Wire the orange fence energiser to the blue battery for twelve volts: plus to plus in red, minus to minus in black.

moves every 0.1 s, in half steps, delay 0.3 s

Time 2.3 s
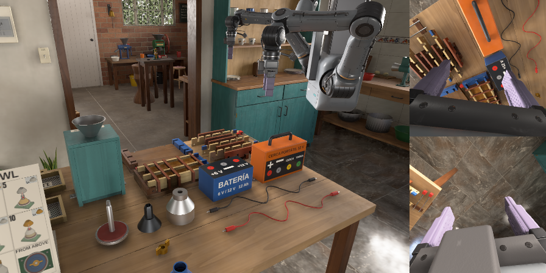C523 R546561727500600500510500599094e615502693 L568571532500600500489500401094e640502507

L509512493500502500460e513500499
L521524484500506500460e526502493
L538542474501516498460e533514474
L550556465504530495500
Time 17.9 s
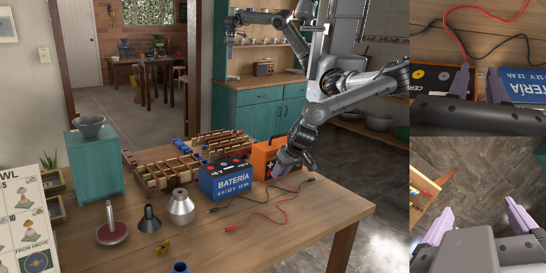C523 R546561727500600500510500599094e614502692 L574642488475592529409488461031e660543477

L452494445465538523500
L450498445462538520500
L450500447461538517500
L448500446462538515500
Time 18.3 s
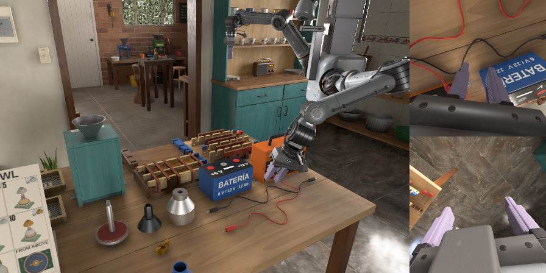C523 R546561727500600500510500599094e614502692 L564640475464592515407464495031e657543477

L449500444460538515500
L449502444458536514500
L448504446457536511500
L449506448456534509500
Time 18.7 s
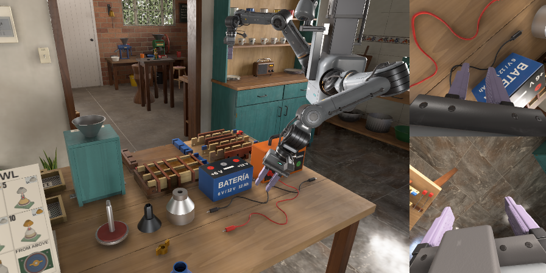C523 R546561727500600500510499599094e614502692 L554640465456590502415457529031e653545477

L451506449454534508500
L451506449453534506500
L453506450454532504500
L452510447456528503500
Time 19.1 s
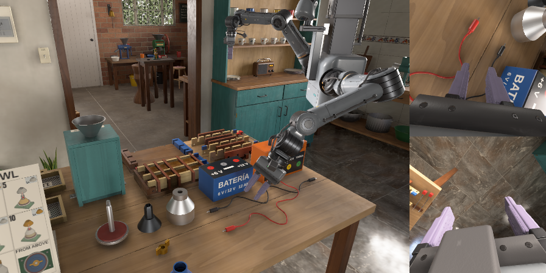C523 R546561727500600500510499599094e614502692 L541641451446583486433467567031e646552475

L452512447461524500500
L463512458475514499500
L477510472489506500500
L488504487
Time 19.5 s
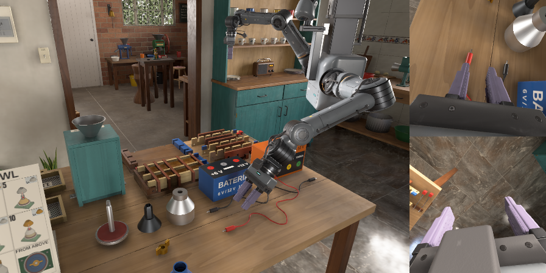C523 R546561727500600500510499599094e614502692 L531643440439574473452493588031e640562475

hold
L500500500
hold
L500504500
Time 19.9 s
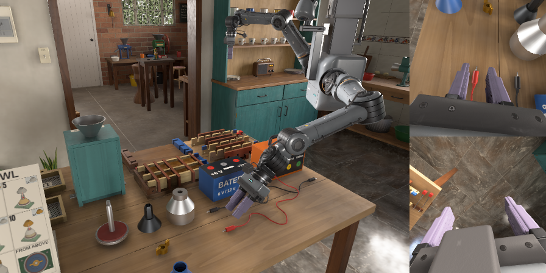C523 R546561727500600500510499599094e614502692 L526644435438572470457500590031e638568475

L498522499
L496544500
L497560501
L499560502
L500544500
